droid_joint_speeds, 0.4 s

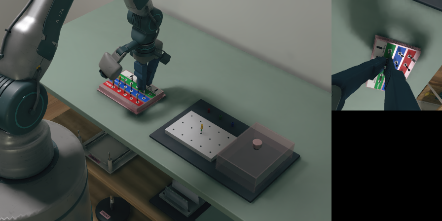R joints -5 41 112 8 26 -88, 536 56 43, 1 6 -100, -100 8 0, 4. Torso joints 202. Camera -487 -834 1081, 60 47 -64, 62 -78 1

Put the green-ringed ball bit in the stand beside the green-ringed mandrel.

[0.00, 0.01, 0.00, 0.00, -0.01, 0.00, 0.79, 0.000]
